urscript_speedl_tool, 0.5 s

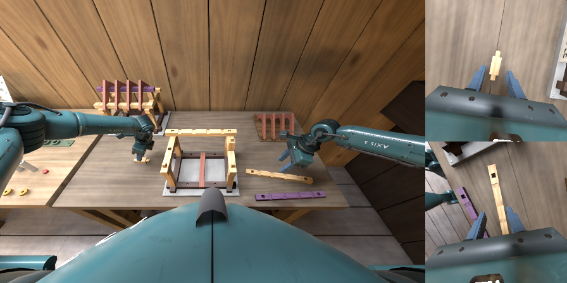R 288 498 321, -25 97 4, 15 -1 99, 44. L -345 553 413, -41 91 2, 4 0 100, 44. Base. Head 0 48. Camera 619, 0 74 67, 100 0 0

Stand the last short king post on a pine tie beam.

speedl(in_tool([0.000, 0.000, 0.000, 0.00, 0.00, 0.00]), a=5) # right
rq_move(152) # right
speedl(in_tool([-0.002, -0.001, 0.088, 0.00, 0.00, 0.00]), a=5) # left
rq_move(153) # left
set_base([0.000, 0.000, 0.000])
set_head([0.00, 0.00])
